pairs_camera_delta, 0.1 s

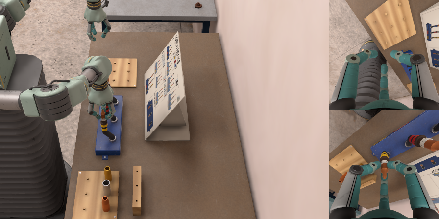R -237 19 1615, -3 69 72, 86 -35 38, 18, tips 0 -17 147, 14 8 147, -15 9 147. L -301 -334 1876, -3 69 72, 100 0 5, 35, tips 0 26 146, 22 -13 146, -22 -13 146. Base. Camera 1375, 3 -69 -72

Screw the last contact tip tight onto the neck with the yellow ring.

R: position x=-1 y=+0 z=+0 rotation rx=-0.4 ry=+6.9 rz=+7.2 grip=-18 thumb thumb_x=+0 thumb_y=+6 thumb_z=-2 index index_x=-7 index_y=-4 index_z=-3 middle middle_x=+7 middle_y=-4 middle_z=-3 | L: position x=+0 y=+0 z=+0 grip=+1 thumb thumb_x=+0 thumb_y=-1 thumb_z=+0 index index_x=+0 index_y=+1 index_z=-1 middle middle_x=+0 middle_y=+1 middle_z=+0 | base forward=+0 left=+0 turn_left=+0.0
